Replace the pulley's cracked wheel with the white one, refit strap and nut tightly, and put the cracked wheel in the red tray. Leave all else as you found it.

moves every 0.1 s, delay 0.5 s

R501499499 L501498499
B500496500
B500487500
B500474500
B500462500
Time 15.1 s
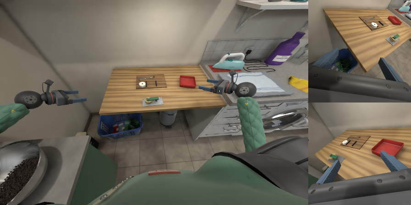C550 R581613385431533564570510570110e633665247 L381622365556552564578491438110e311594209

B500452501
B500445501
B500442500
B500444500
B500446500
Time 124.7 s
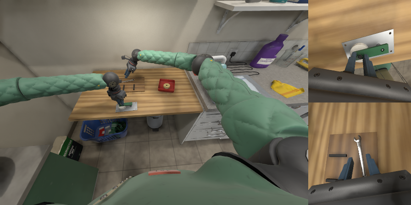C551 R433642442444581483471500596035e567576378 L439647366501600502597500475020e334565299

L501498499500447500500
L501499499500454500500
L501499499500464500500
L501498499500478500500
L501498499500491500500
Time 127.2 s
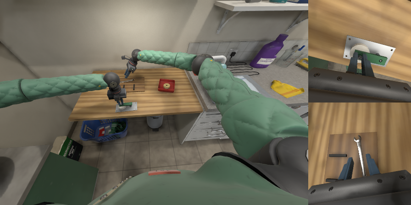C551 R433642442444581483471500596035e567576378 L439648366499600502600501508012e335567299

L501498499500553499500
L501498499500553500500
L501498499500552500500e505497506
L502498499500554500500
L502498499500553500500e504494506
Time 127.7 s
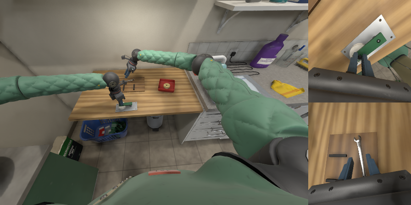C551 R433642442444581483471500596035e567576378 L439647366501600501561500421012e335562300

L501498499500554500500
L501498499500553500500
L501499499500553500500e506497507
L501499499500552500500
L501499499500552500500
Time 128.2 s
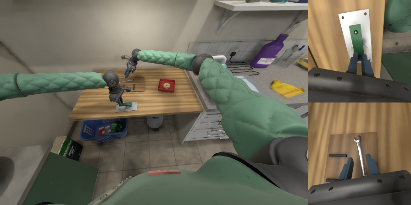C551 R433642442444581483471500596035e567576378 L439647366502600500477500403012e335558301

Re489507500 L501499499500553500500e505497506
L501499499500553500500
L501499499500545500500
L501498499500535500500
L501498499500522500500
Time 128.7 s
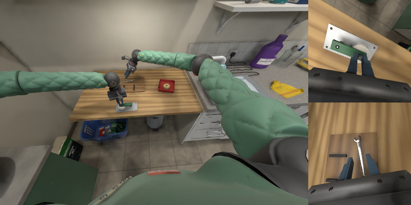C551 R433643442444581483471500596035e567577378 L439649366501600498406500467012e337556303

L501498499500509500500
hold
hold
L501498499500500500510
L501498499500500500508
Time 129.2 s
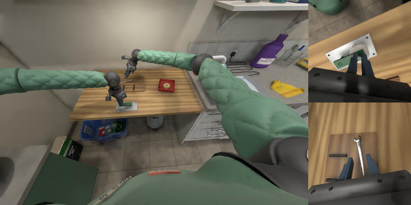C551 R433642442444581483471500596035e567576378 L439648366499600498416500554012e337552304

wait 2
L501499499500497500500e503501504
L501499499500483500500e503502504
L502499499500468500500
L502499499500457500500
L501499499500451500500
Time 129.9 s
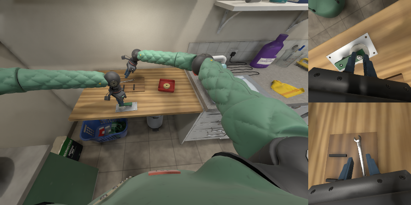C551 R433642442444581483471500596035e567576378 L439648366499600498418500557021e338552304

L501498499500448500500e500508500
L501498499500447500500
L501498500500447500500
L501499499500448500500e502510501
L501498500500447500500
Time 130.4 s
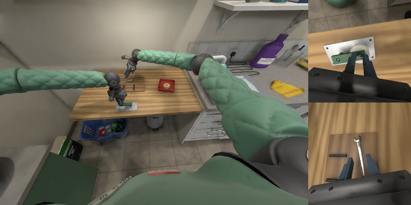C551 R433642442444581483471500596035e567576378 L439648366500600498402500518020e337553303

L502498500500448500500
L501500499500448501500e502510502
L501499499500447501500
L502498500500447500500e501509501
L501498500500447500500
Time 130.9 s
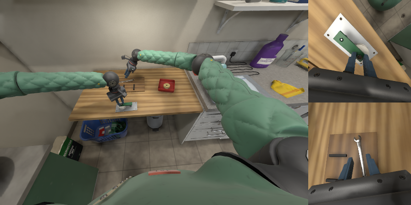C551 R433642442444581483471500596035e567576378 L439648366502600498424500435020e336556302

L501498499500447500500e503510502
L501498499500446500500
L501498499500447500500e504510503
L501499499500446501500
L501499499500448501500
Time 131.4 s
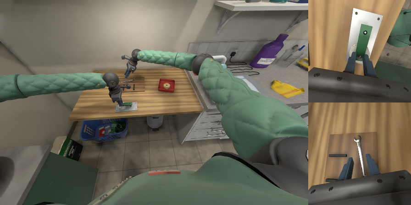C551 R433642442444581483471500596035e567576378 L439648366502600501522500402020e335560300

L501499499500447500500e504510503
L501499499500448500500
L501498499500448500500
L501498499500447500500e504510503
L501499499500446501500
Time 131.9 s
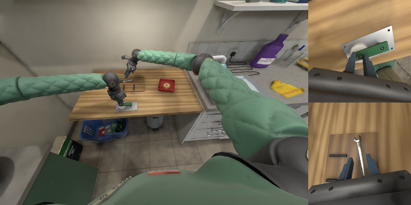C551 R433642442444581483471500596035e567576378 L439647366501600502594500465020e334564300

L501498499500448501500
L501499499500450500500
L501499499500458500500e504511502
L501498499500471500500
L502498499500485500500
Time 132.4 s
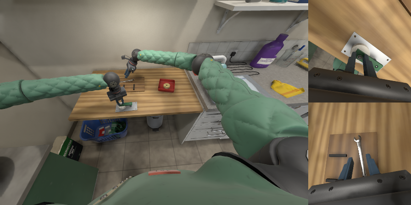C551 R433642442444581483471500596035e567576378 L439647366499600501580500560020e335568299

L501499499
hold
L501499499500500500480
hold
hold
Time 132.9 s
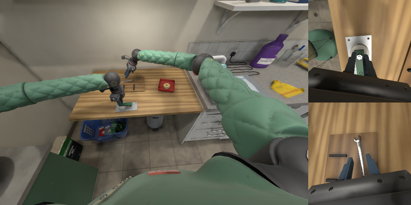C551 R433642442444581483471500596035e567576378 L439647366498600500517500599020e335573298

hold
L501498499500504501500
L501498500500517501500
L501498500500531500500e503495505
L502498499500543500500
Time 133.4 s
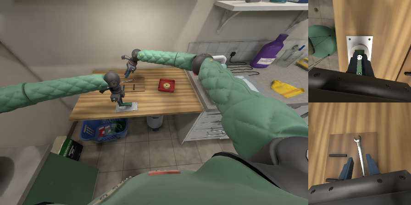C551 R433642442444581483471500596035e567576378 L438647366498600500508500600013e335573298

L502498499500550500500
L501498499500552500500e502492504
L501498499500553500500
L501498499500552500500
L501498499500551500500e501494503
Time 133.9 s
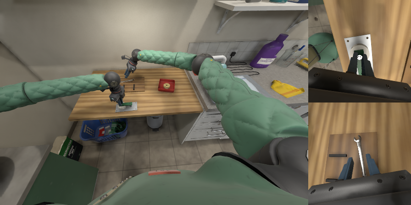C551 R433642442444581483471500596035e567576378 L438647366498600500525501597012e335572299

L501498499500552500500
L501498499500552500500e501493503
L501498499500552500500
L501498499500553500500
L502498499500552500500e502495504
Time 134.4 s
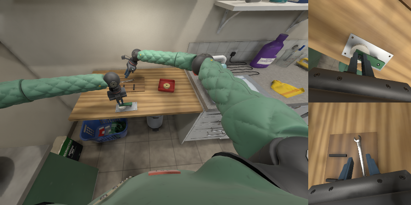C551 R433642442444581483471500596035e567576378 L439648366499600502593501538012e335567299

L501498499500552500500
L501498499500553500500e505494506
L501498499500552500500
L501498499500552499500
L501498499500552499500e505496506
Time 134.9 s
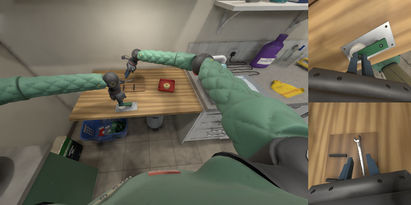C551 R433642442444581483471500596035e567576378 L439648366501600502578500437012e334563300

L501498499500553500500
L501499499501553500500
L501499499501553500500e505497506
L501498499500549500500
L501498499500541500500
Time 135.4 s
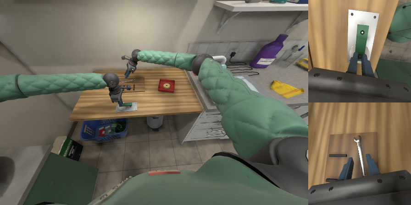C551 R433643442444581483471500596035e567576378 L439648366502600500502500400012e335560300

L501498500500528500500
L501498500500515500500
hold
hold
R500512499
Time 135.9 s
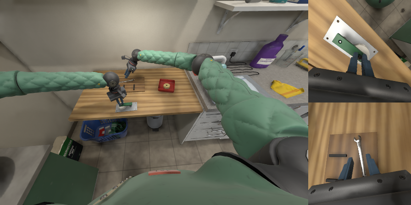C551 R433642442444581483471500596035e567576378 L439648366502600498413500450012e336556302

R499525499 L502498498500500500510
R499529499 L502498499500500500508
R501523500500501500465 L501498499
R502514499 L501493499
L501488499
